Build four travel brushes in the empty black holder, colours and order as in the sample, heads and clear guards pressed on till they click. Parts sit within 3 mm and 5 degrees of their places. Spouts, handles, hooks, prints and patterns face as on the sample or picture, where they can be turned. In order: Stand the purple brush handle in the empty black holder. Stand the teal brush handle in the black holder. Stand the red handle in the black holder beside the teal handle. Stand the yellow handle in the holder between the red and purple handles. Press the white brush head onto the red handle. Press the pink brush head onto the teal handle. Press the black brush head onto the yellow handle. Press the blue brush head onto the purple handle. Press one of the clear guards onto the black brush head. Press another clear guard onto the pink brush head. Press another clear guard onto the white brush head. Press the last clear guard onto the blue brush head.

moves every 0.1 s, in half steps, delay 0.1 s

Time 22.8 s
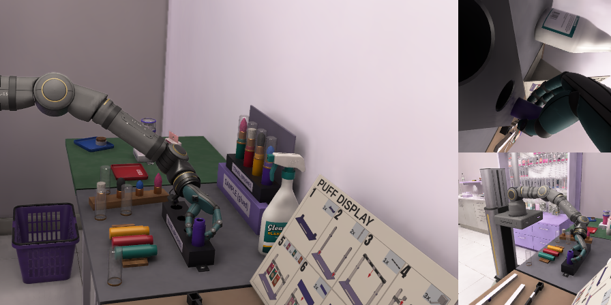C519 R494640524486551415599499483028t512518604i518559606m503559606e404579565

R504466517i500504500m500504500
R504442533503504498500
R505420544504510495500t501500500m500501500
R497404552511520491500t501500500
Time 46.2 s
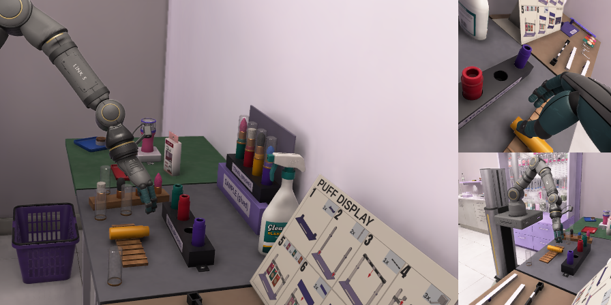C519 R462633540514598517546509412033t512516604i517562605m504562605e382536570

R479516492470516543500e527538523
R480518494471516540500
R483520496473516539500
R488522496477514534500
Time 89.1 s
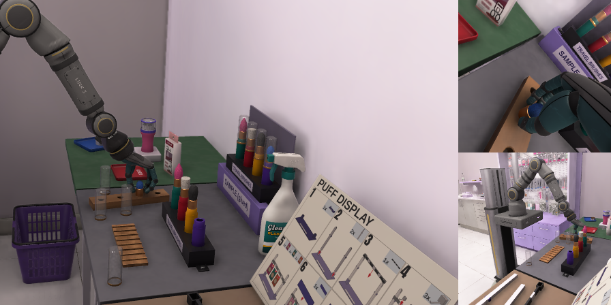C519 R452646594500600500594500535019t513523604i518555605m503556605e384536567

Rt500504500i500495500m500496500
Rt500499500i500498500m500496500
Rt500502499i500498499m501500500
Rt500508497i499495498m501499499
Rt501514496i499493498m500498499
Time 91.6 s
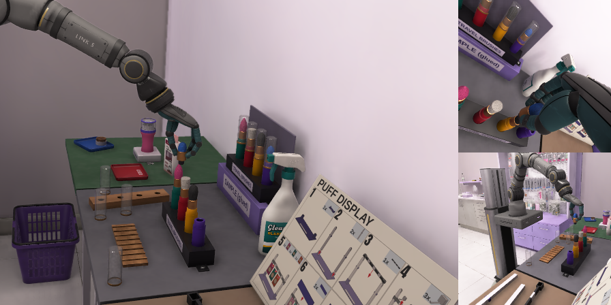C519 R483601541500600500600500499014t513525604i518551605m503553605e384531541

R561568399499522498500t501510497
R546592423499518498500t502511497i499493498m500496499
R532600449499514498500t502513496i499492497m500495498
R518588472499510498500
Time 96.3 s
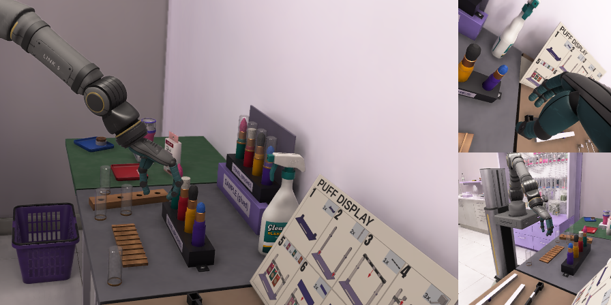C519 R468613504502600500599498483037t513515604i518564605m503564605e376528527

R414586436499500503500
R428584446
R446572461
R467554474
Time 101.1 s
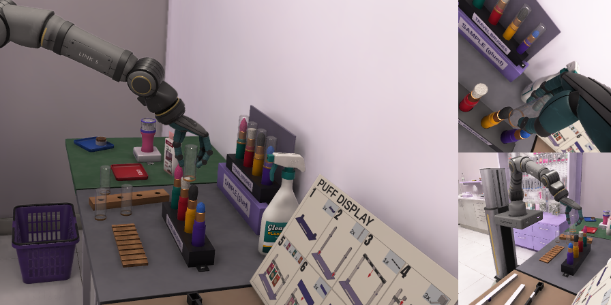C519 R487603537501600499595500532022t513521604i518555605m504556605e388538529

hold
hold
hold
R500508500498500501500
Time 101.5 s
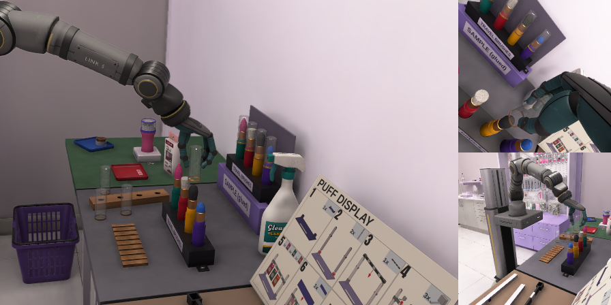C519 R489604539502600500594499535022t513521604i518555605m504556605e388538529

R502516499
R502526499499500503500
R502530499
R500534500
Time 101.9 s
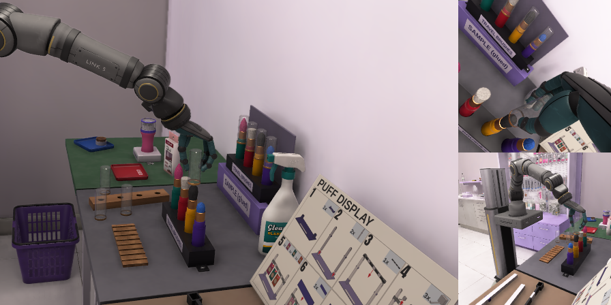C519 R489607539501600499594500535022t513521604i518555605m504556605e389540529

R500538500
R500544500
R500548500
R500548500
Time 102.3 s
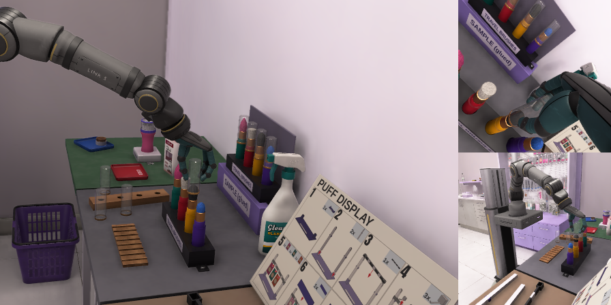C519 R489614539500600499594500535022t513521604i518555605m504556605e391542528

R500544500
R500532500
R500524500
hold
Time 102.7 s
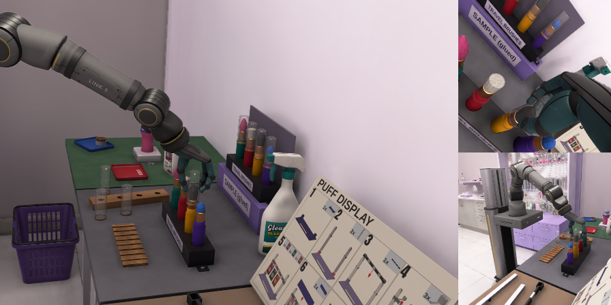C519 R489620539500600500594500535022t513521604i518555605m504556605e392544527

hold
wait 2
R500500500
R500502500500496500500
R500504500500490500500
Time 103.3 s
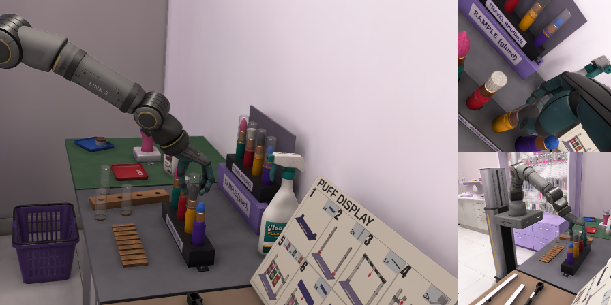C519 R489621539500600499594500535022t513521604i518555605m504556605e392544527

R499504498500478500500
R500504500500464500500
R500504500500454500500
R499502498500450500500
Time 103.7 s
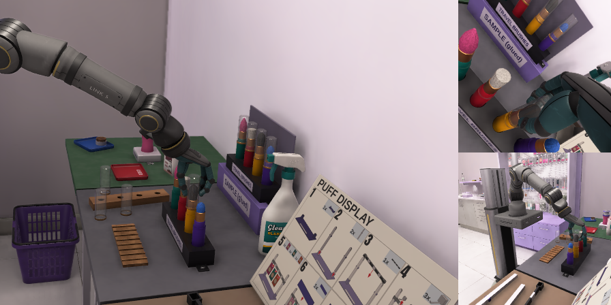C519 R489621539500600499587500549022t513521604i518555605m504556605e393548524

R499502498500448500500
R499502498500450500500
R499506498500464500500
R500508500
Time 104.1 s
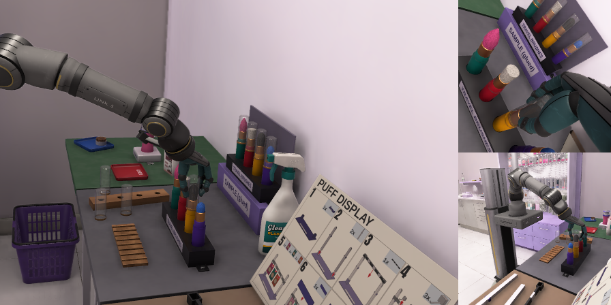C519 R488622539500600499572500570022t513521604i518555605m504556605e396555520

R500510500
R500510500
R500512500
R500512500
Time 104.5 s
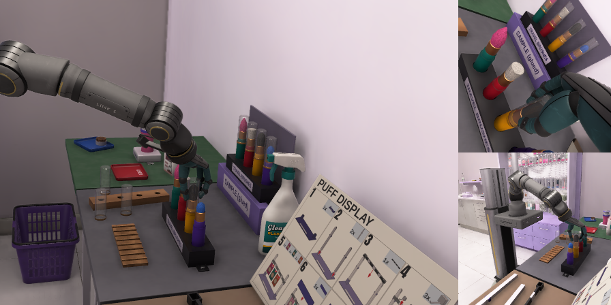C519 R488624538501600499569500572022t513521604i518555605m504556605e397557520

R500514500
R500512500
hold
R500506500500498500500t501514496i499493498
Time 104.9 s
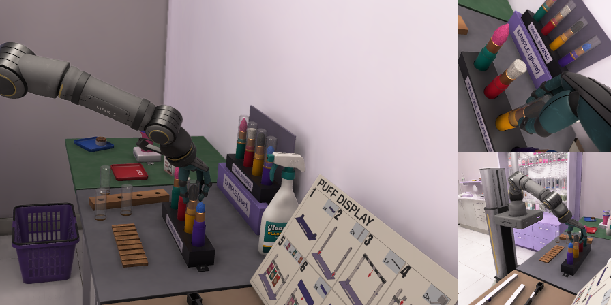C519 R488625539501600499569500572021t513521604i518555605m504556605e397557520

R500506500
hold
R500506500500500500500
R500500500
hold
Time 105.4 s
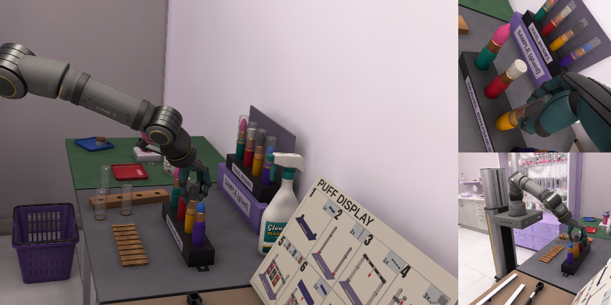C519 R488625539501600500569500573021t513521604i518555605m504556605e397557520

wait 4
R500500500t501508498i500496499m500497499
Rt500501500i500499500m500499500
Rt500499500i500501500m500501500
Rt500499500i500502500m500502500
R500500500t500498500i500502500m500502500
R500496500t500498500i500503500m500503500
R500482500t500495500i500505500m500506500
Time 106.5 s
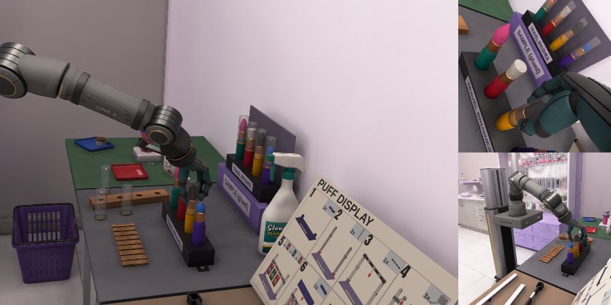C519 R488625539501600499569500573027t513519604i518558605m504558605e397557520

R500462500t500496500i500505500
R498440501i500504500m500504500
R494426506
R474420522500498500500
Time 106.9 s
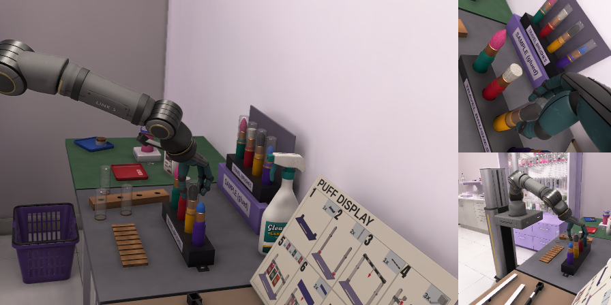C519 R488619539501600499569500573036t513515604i518563605m503564605e396554521

R449426542500496500500
R422446564
R403472579501496502500
R394498587501496502500
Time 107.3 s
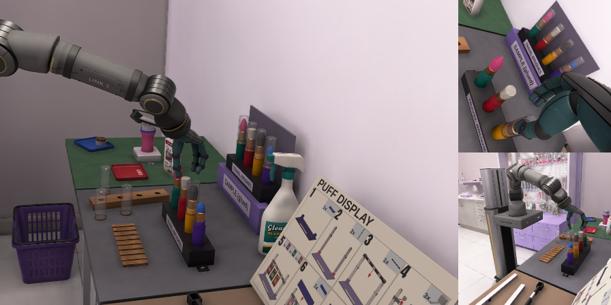C519 R481609545501600500568499574037t513514604i518564605m503564605e387541521

R391518589501494502500
R391534586
R393546585499496503500
R396558583499496503500
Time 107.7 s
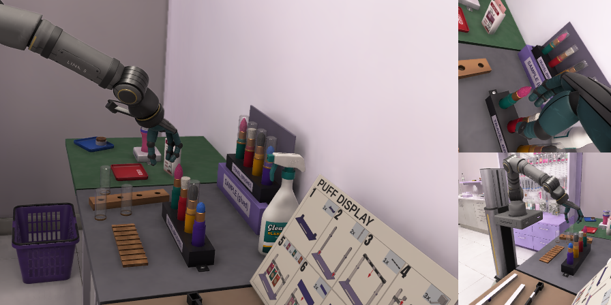C519 R465611558501600500566499575037t513514604i518564605m503564605e378531524

R403568579499496503500
R417576567501496502500
R435578551501496502500
R456570535
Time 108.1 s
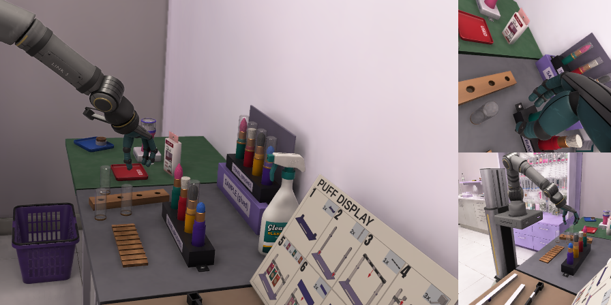C519 R450621570500600500565500576037t513514604i518564605m503564605e376529525

R474556519
R488534508
R495518503
hold
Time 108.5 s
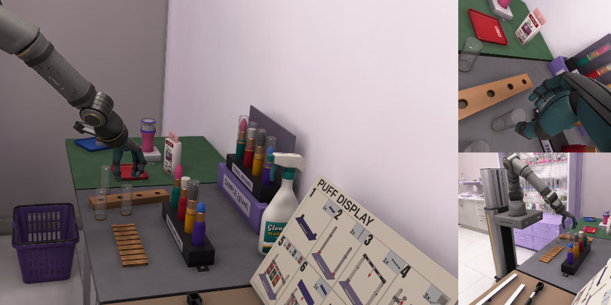C519 R446630574500600500564500577037t513514604i518564605m503564605e379532524

hold
hold
hold
R502520499
R502544499
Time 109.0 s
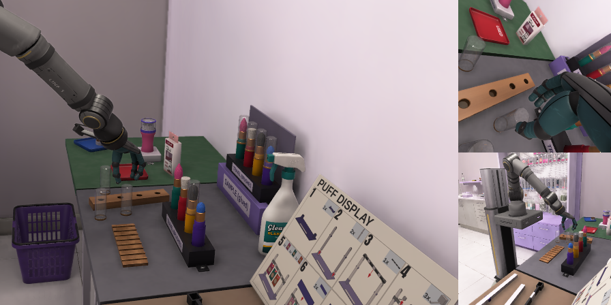C519 R446630574500600500564500577037t513514604i518564605m503564605e379532524

R502568499
R502580499
R500570500
R500552500
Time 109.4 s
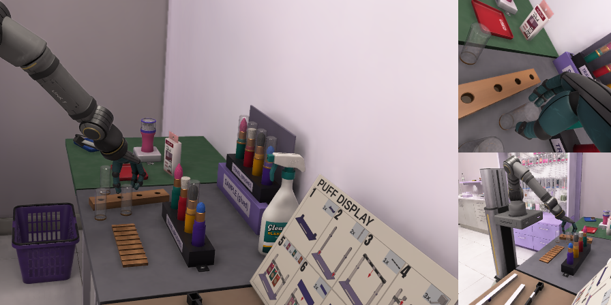C519 R446640574500600500564500577037t513514604i518564605m503564605e385539521

R500530500
hold
hold
hold
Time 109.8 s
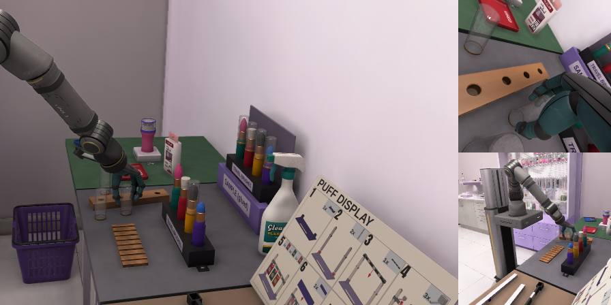C519 R446645574500600500564500577037t513514604i518564605m503564605e387542520

hold
Rt500505500i500496500m500495500
hold
Rt500505500i500496500m500495500
Rt500504500i500496500m500495500
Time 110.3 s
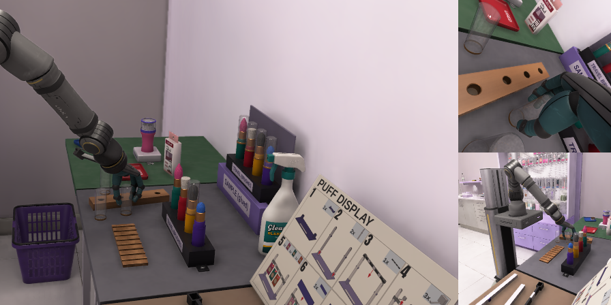C519 R446645574500600500564500577028t513519604i518560605m503559605e387542520

Rt500504500i500496500m500495500
Rt500504500i500496500m500495500
Rt500499500i500496500m500500499
Rt500503499i500499500m500498499
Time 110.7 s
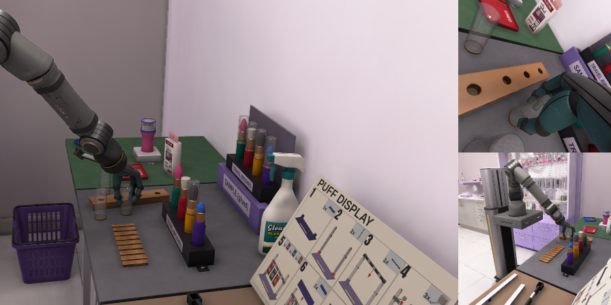C519 R446645574500600500564500577024t513520605i518556605m503556606e387541520

Rt500509498i500497499m500497499
Rt501514497i499495498m500496499
R500490500t501510498i499496499
R502472499i500495499m500495499
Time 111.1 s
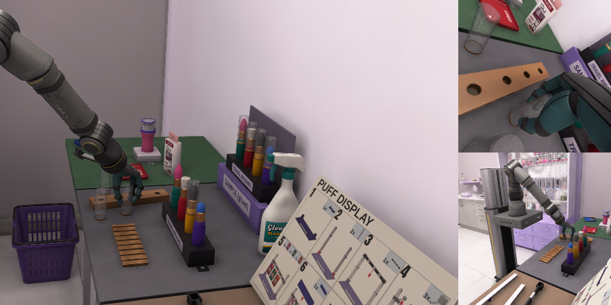C519 R446645574500600500564500577022t513522604i517556605m503556605e387541520

R509444499
R519414497t500509498
R534392497500498500500
R550378492
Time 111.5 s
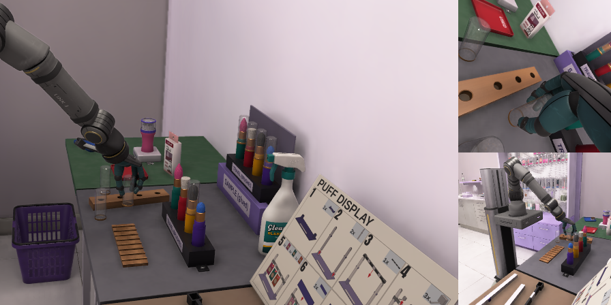C519 R448635573500600500564500577022t513521604i518556605m503556606e383535523

R564372492
R576372489
R585376488
R593384486501500497500
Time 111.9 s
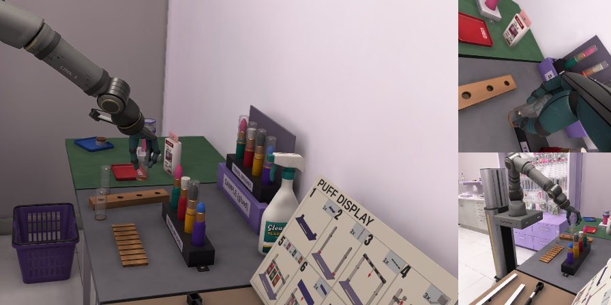C519 R459615572500600500563500577022t513521604i518556605m503556606e380531527

R599402484
R602428485
R587464487t500511497i499494498m501495498
R561500492t500512497i499493498
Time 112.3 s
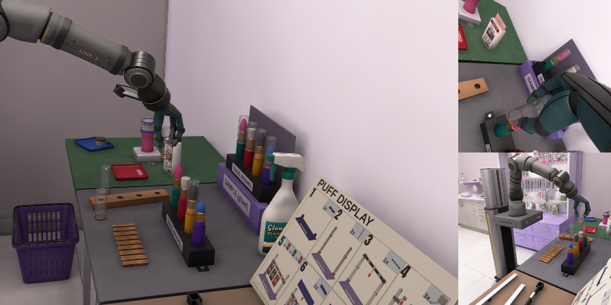C519 R474602570501600500563499578022t513521604i518556605m503556606e386535530

R533518496t500513497i499492498m501494498
Rm500494498
R504510500i500493498
hold
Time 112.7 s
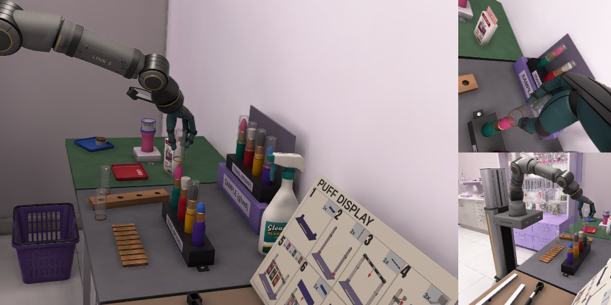C519 R478604569501600500563499577022t513521604i518556605m503556606e389538530

hold
hold
R502500499499500498500
R502504499
R502512499498500497500
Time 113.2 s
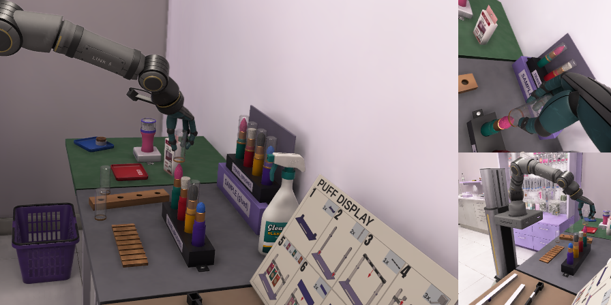C519 R478605569502600500563499577022t512521604i518555605m503556606e389538530

R499522498
R499530498
R499538498499500498500
R500544500t502513496i499493498
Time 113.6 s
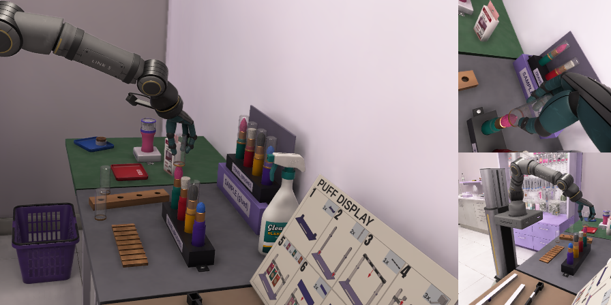C519 R478609569503600499563499577022t512521604i518555605m503556606e389539530

R500550500
R500552500
R500552500t501511498i500494499m501495498
R500542500t500509498i500496499m501496498
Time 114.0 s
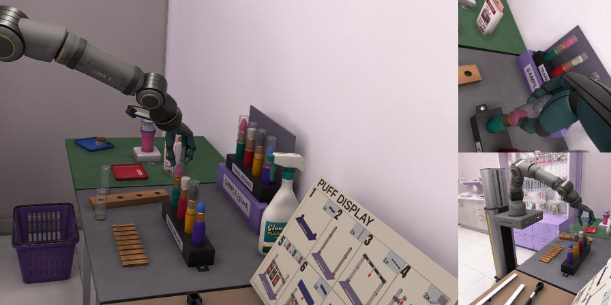C519 R478617569503600499563499578022t513521604i518556605m503556606e391542529

R500530500
hold
R500508500
hold
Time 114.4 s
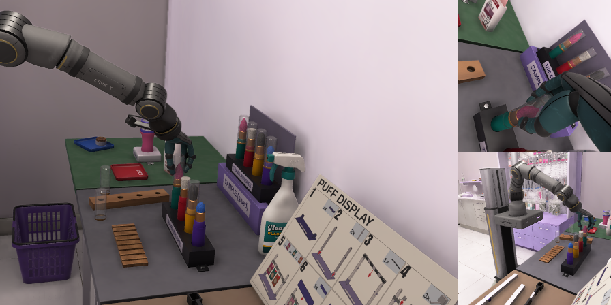C519 R478620569503600499563499578022t513521604i518556605m504556605e392543529

hold
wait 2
R500500500500502500500
R500502500500506500500
R498504501498516501500
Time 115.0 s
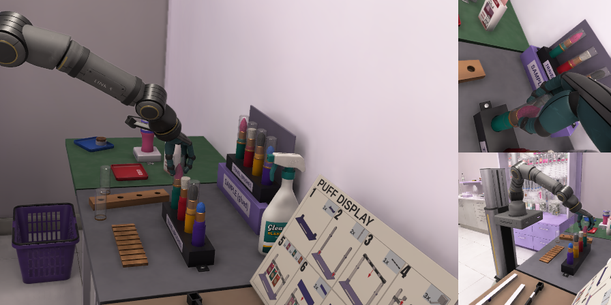C519 R478621569503600499564499577022t513521604i518556605m504556605e392543529

R499504503498528501500
R501504502500540500500
R501504502500548500500
R502502499500552500500
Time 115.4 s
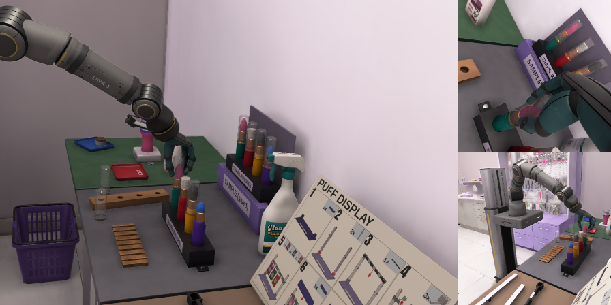C519 R478622569502600498576500565022t513521604i518556605m504556605e391540533

R502502499500552500500
R502502499500544500500
R502504499502530499500
R500508500
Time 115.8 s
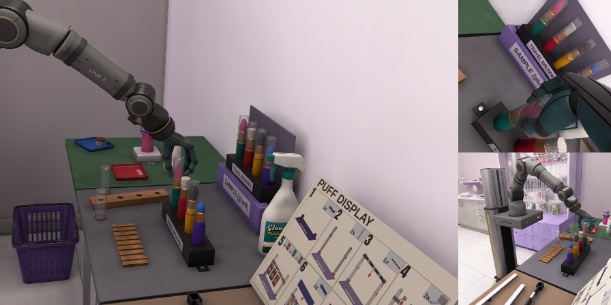C519 R478622569502600498590499544022t513521604i518556605m504556605e389536541

R499510498
R499512498
R499512498
R500512500
